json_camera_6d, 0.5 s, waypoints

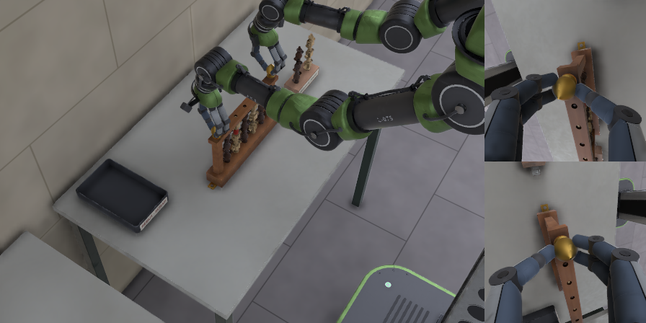R 84 -277 1817, 21 73 65, 76 30 -58, 19, tips 0 -19 144, 12 17 146, -12 17 145. L -72 -90 1676, 17 76 62, -60 -42 68, 19, tips 0 19 144, 12 -18 146, -12 -17 146. Base. Camera 1481, 0 -62 -78
{"right": {"position": [0.084, -0.277, 1.817], "rotation": [0.616, -0.619, 0.487, 0.759, 0.300, -0.578], "gripper": 0.019, "thumb": [0.000, -0.019, 0.144], "index": [0.012, 0.017, 0.146], "middle": [-0.012, 0.017, 0.145]}, "left": {"position": [-0.072, -0.090, 1.676], "rotation": [-0.781, 0.490, -0.388, -0.602, -0.422, 0.678], "gripper": 0.019, "thumb": [0.000, 0.019, 0.144], "index": [0.012, -0.018, 0.146], "middle": [-0.012, -0.017, 0.146]}, "base": [0.000, 0.000, 0.000]}

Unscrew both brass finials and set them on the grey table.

{"right": {"position": [0.085, -0.277, 1.815], "rotation": [0.620, -0.614, 0.488, 0.756, 0.300, -0.581], "gripper": 0.004, "thumb": [0.000, 0.007, 0.132], "index": [0.012, -0.004, 0.136], "middle": [-0.012, -0.003, 0.136]}, "left": {"position": [-0.070, -0.090, 1.676], "rotation": [-0.994, 0.086, -0.071, -0.108, -0.582, 0.806], "gripper": 0.032, "thumb": [0.000, 0.027, 0.145], "index": [0.012, -0.026, 0.147], "middle": [-0.012, -0.025, 0.146]}, "base": [0.000, 0.000, 0.000]}
